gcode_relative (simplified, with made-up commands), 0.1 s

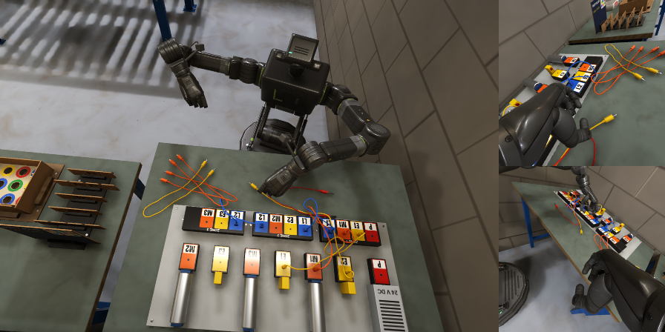R 422 -321 985, -19 18 -97, 71 71 0, 12, tips 17 28 106, 17 66 108, 7 44 74, -10 40 66, -21 39 59. L 659 33 926, -11 -25 -96, -90 44 -1, 12, tips 17 -28 106, 17 -66 108, 6 -43 74, -10 -40 66, -22 -39 60. Base. Camera 1040 27 1742, -47 -9 -88, -32 94 8

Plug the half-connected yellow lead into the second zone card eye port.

T1 G91 G1 X0.0 Y0.0 Z0.0 A0.0 B0.0 C0.0 S12.2
T2 G91 G1 X-4.3 Y-9.9 Z-16.1 A-3.6 B1.5 C0.9 S11.8
